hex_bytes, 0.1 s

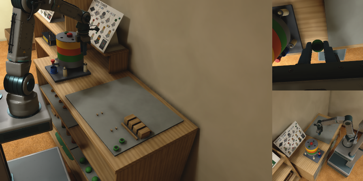R -254 687 1362, 0 100 0, 55 0 -84, 26. Camera 942, 6 57 82, 99 -11 0

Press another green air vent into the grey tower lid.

84F6FA76B800800800DF1
